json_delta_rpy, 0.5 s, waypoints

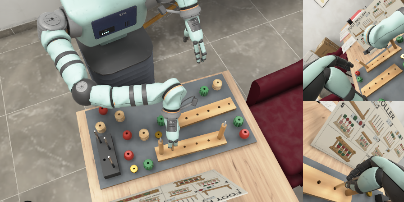R 639 -2 102, 0 0 -100, 85 -52 0, 0, tips 13 35 104, 18 47 105, 3 45 105. L 455 165 316, 0 0 -100, -100 0 0, 81, tips 13 10 103, 18 -89 104, 3 -90 105. Camera 990 -202 1077, -47 18 -86, 43 90 -5

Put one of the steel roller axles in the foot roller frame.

{"right": {"position": {"x": 0.0, "y": 0.0, "z": -18.0}, "rotation": {"roll": 0.0, "pitch": -0.1, "yaw": 0.5}, "thumb": {"thumb_x": 0.9, "thumb_y": 4.2, "thumb_z": -1.0}, "index": {"index_x": -0.4, "index_y": -2.5, "index_z": -0.8}, "middle": {"middle_x": 0.2, "middle_y": -1.4, "middle_z": -0.6}}, "left": {"position": {"x": 0.5, "y": -0.7, "z": -0.4}, "rotation": {"roll": 0.1, "pitch": 0.0, "yaw": 0.0}}}
